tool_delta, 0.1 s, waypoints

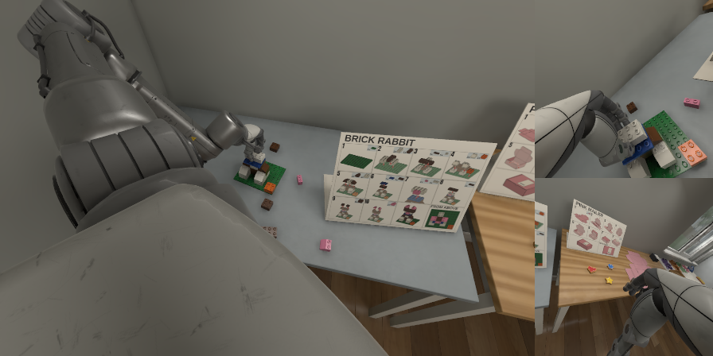R 657 410 -77, 0 100 0, 83 0 56, 104, tips 9 -10 133, 25 112 135, 7 113 135, -11 113 131. L -44 652 557, 1 100 0, -41 1 -91, 25, tips 15 -28 134, 26 -69 135, 7 -70 134, -11 -46 60. Base. Head 55 55. Camera 765, 0 82 57, 100 0 0

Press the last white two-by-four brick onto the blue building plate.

R500500500500501500500 L501499496500500500486t505456480i496520493m499520491r500501501 B500500500 E497500
